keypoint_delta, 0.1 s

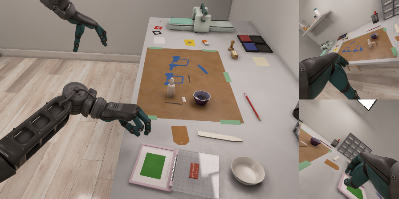R -17 522 527, 51 86 -9, 85 -51 -9, 16, tips 15 32 125, 24 62 125, 6 62 126, -10 40 66. L -221 389 852, 0 100 0, -86 0 -52, 96, tips 15 12 123, 21 -106 124, 4 -106 125, -13 -107 122. Base. Camera 1336, 1 60 80, 100 -2 0

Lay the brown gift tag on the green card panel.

R525502518469510512466523516t500500500m500501499r500500500 L500500500 B500500500
